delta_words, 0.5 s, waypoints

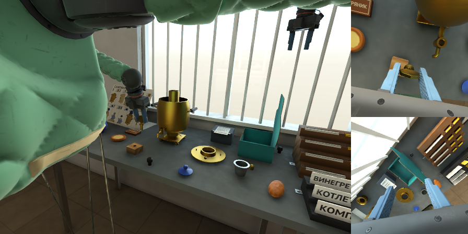R 561 -94 866, 0 100 0, 49 0 -87, 60. L -161 264 833, 13 97 23, 87 0 -50, 36. Base. Camera 437, 1 28 96, 100 -3 0

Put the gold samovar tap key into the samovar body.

R right 1 down 1 L right 89 up 17 away 29 ccw 4 close 9 B500500500
